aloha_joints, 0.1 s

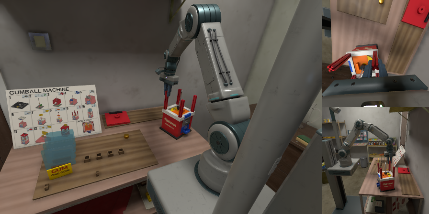R joints -2 33 -15 92 10 56 56, 601 -81 261, 0 0 -100, 95 30 0, 16. Torso joints 597. Base. Camera -167 377 615, 78 -43 -45, -44 -89 9
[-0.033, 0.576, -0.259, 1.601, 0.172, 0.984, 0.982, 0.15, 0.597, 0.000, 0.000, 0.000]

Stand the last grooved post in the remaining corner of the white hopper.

[-0.031, 0.584, -0.257, 1.607, 0.175, 0.971, 0.979, 0.00, 0.597, 0.000, 0.000, 0.000]
